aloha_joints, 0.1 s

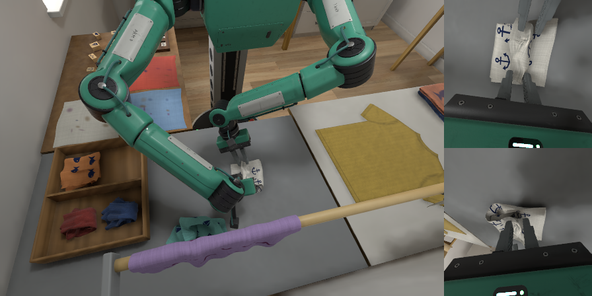R joints 78 33 -104 77 -59 67 -144, 588 -126 36, -35 44 -83, -16 -90 -41, 18. L joints 87 -12 -121 91 -117 87 -83, 496 -103 37, 48 30 -83, -16 -90 -41, 19. Torso joints 652. Base. Camera 826 -283 719, -50 15 -85, 24 97 3
[1.510, -0.209, -2.111, 1.588, -2.048, 1.511, -1.455, 0.18, 1.357, 0.575, -1.816, 1.347, -1.027, 1.164, -2.505, 0.17, 0.652, 0.000, 0.000, 0.000]

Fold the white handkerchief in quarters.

[1.510, -0.209, -2.111, 1.587, -2.047, 1.512, -1.455, 0.25, 1.359, 0.577, -1.816, 1.350, -1.028, 1.165, -2.504, 0.25, 0.652, 0.000, 0.000, 0.000]
